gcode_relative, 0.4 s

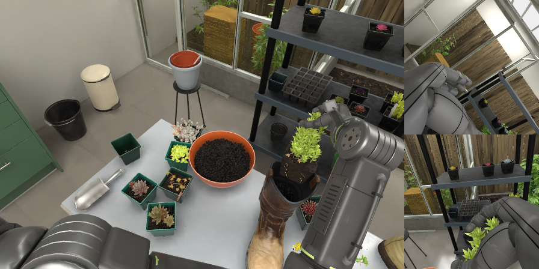R 346 -670 1249, 66 37 -65, 52 -85 5, 48, tips 13 11 104, 17 65 105, 4 79 105, -12 69 102, -23 71 91. L 517 74 1484, -3 -100 8, -99 4 12, 81, tips 13 10 103, 18 -89 104, 3 -89 105, -11 -90 102, -24 -88 86. Camera -46 -358 1672, 66 -10 -74, -15 -99 -1

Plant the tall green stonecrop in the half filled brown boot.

T1 G91 G1 X3.1 Y2.7 Z-56.8 A-0.6 B-1.4 C0.5 S32.6
T1 M100 (thumb) -1.4 0.9 0.2
T1 M100 (middle) -1.6 0.1 -0.9
